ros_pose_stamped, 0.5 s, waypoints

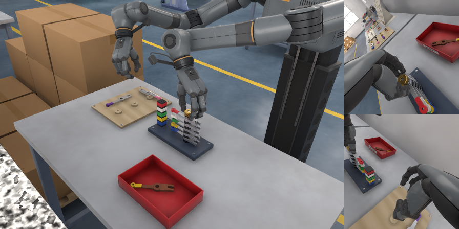R 637 -275 161, -22 24 -95, 86 50 -7, 22, tips 17 20 107, 26 73 109, 6 44 75, -13 40 67. L 605 -5 131, 1 0 -100, -6 -100 0, 34, tips 17 -22 123, 26 -73 125, 6 -72 125, -13 -40 66. Base. Camera 1130 561 619, -53 -65 -55, -78 62 2
right_pose: {position: {x: 0.6367, y: -0.2746, z: 0.1606}, orientation: {x: -0.496, y: -0.852, z: -0.050, w: 0.158}}
right_gripper: {position: 0.0219}
right_thumb: {thumb_x: 0.0172, thumb_y: 0.0198, thumb_z: 0.1074}
right_index: {index_x: 0.0263, index_y: 0.0729, index_z: 0.1095}
right_middle: {middle_x: 0.0056, middle_y: 0.0436, middle_z: 0.0746}
right_ring: {ring_x: -0.0131, ring_y: 0.0402, ring_z: 0.0668}
left_pose: {position: {x: 0.6048, y: -0.0045, z: 0.1309}, orientation: {x: 1.000, y: -0.029, z: 0.007, w: 0.000}}
left_gripper: {position: 0.0340}
left_thumb: {thumb_x: 0.0170, thumb_y: -0.0219, thumb_z: 0.1233}
left_index: {index_x: 0.0259, index_y: -0.0727, index_z: 0.1248}
left_middle: {middle_x: 0.0056, middle_y: -0.0721, middle_z: 0.1248}
left_ring: {ring_x: -0.0131, ring_y: -0.0403, ring_z: 0.0664}
base: {forward: 0.0000, left: 0.0000, turn_left: 0.000}

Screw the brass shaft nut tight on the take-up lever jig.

right_pose: {position: {x: 0.6367, y: -0.2747, z: 0.1608}, orientation: {x: -0.496, y: -0.852, z: -0.051, w: 0.158}}
right_gripper: {position: 0.0220}
right_thumb: {thumb_x: 0.0172, thumb_y: 0.0199, thumb_z: 0.1074}
right_index: {index_x: 0.0265, index_y: 0.0730, index_z: 0.1094}
right_middle: {middle_x: 0.0056, middle_y: 0.0435, middle_z: 0.0742}
right_ring: {ring_x: -0.0132, ring_y: 0.0400, ring_z: 0.0664}
left_pose: {position: {x: 0.6032, y: -0.0060, z: 0.1320}, orientation: {x: 0.985, y: 0.171, z: 0.007, w: 0.000}}
left_thumb: {thumb_x: 0.0171, thumb_y: -0.0220, thumb_z: 0.1233}
left_index: {index_x: 0.0257, index_y: -0.0725, index_z: 0.1248}
left_ring: {ring_x: -0.0133, ring_y: -0.0403, ring_z: 0.0657}
